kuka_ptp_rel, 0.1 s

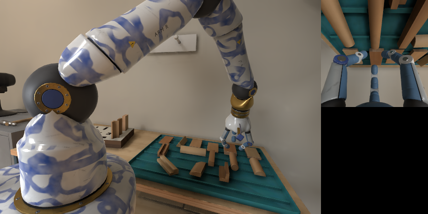R joints 54 44 19 93 8 27 -110, 549 -328 76, 41 1 -91, 44 87 21, 39, tips 0 -28 147, 24 14 147, -24 14 147. Torso joints 587. Base. Camera -145 -261 314, 93 35 -15, 35 -93 3

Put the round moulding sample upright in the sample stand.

PTP_REL {A1 -0.06, A2 0.29, A3 0.01, A4 0.16, A5 -0.03, A6 -0.44, A7 -0.02}
GRIP(39.4)
